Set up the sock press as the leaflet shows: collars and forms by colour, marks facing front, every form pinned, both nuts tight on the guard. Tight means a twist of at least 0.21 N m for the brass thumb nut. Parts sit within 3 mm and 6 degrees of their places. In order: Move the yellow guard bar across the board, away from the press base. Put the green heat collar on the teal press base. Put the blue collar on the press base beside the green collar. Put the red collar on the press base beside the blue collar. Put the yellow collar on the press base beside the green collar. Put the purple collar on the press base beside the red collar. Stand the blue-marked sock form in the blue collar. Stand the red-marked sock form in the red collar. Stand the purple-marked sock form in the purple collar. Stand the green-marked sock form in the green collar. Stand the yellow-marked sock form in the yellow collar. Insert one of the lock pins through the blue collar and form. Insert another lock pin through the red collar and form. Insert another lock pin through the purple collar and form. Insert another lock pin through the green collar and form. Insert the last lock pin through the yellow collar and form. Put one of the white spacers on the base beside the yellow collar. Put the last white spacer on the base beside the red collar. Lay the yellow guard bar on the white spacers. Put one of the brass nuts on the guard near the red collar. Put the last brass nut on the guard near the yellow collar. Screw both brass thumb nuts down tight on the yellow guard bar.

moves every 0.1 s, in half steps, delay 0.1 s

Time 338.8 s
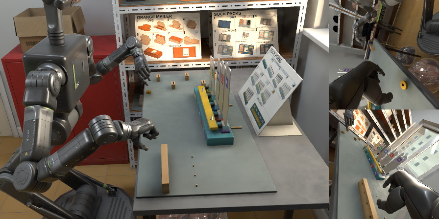C529 R485662489540589520556459572022t515521624i515573626m506543574r490540566l478539559e391671458 L475679657553584487519503598034t515487624i516419626m507457574r490460566l478461560e394677686

L501536501
L503516500
hold
hold
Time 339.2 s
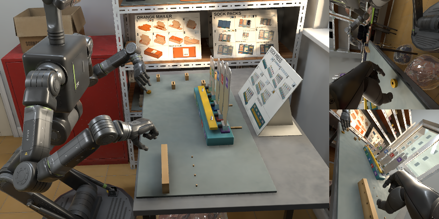C529 R485662489540589520556459572022t515521624i515573626m506543574r490540566l478539559e391671459 L475687658556582487523500597034t515487624i516419626m507457574r490460566l478461560e389679683

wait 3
L503500500
L504500499
hold
L503498500
hold
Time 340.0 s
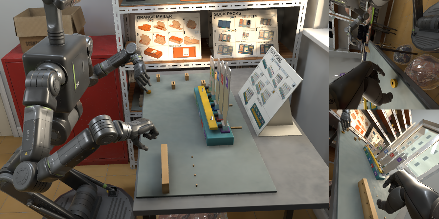C529 R485662489540589520556459572022t515521624i515573626m506543574r490540566l478539559e391671459 L475687658556582487523500597034t515487624i516419626m507457574r490460566l478461560e390679683

hold
L501510501t500494500i500505500
L500522503t500488500i500511500
L499530504t500488500i500512500
L500528503t500489500i500513500
